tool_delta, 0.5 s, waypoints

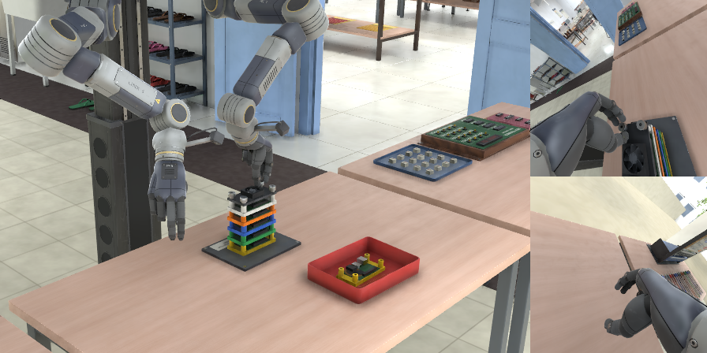R -176 718 1522, 0 100 0, 6 0 -100, 57, tips 15 11 124, 24 83 125, 7 83 125, -10 40 66, -22 39 59. L -3 723 1808, 0 100 0, -36 0 -93, 17, tips 15 -30 125, 24 -61 125, 6 -62 125, -10 -43 55, -22 -42 51. Base. Camera 1686, 0 37 93, 100 -1 0

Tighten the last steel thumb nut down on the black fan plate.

R501500500500500500501t499500500i500500500m500500500r500500500l500500500 L502500500500500370506t500501500i500496500m501497500r500503507l500502507 B500500500
